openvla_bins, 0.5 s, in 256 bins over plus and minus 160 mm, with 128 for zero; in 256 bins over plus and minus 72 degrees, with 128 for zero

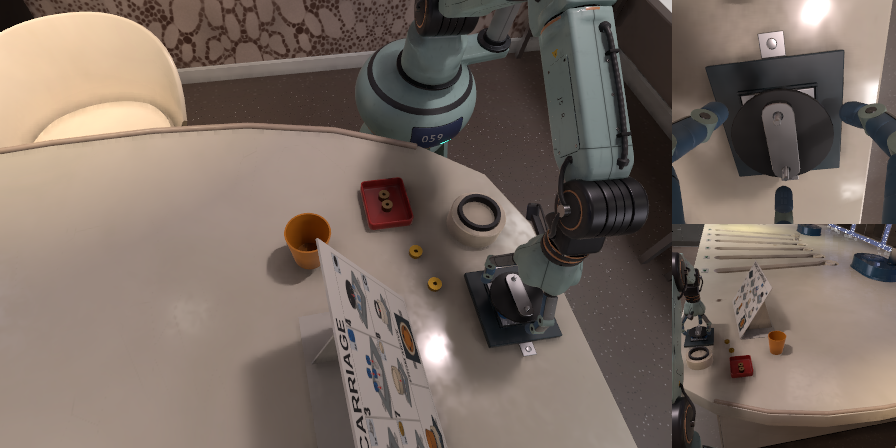R 317 117 720, 0 54 84, 88 39 -25, 104, tips 0 -60 147, 52 30 147, -52 30 147. Base. Camera 723, 1 -54 -84

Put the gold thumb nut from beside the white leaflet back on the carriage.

90 104 109 128 131 133 139 128 139 128 117 122 128 139 122 128 128 128 128
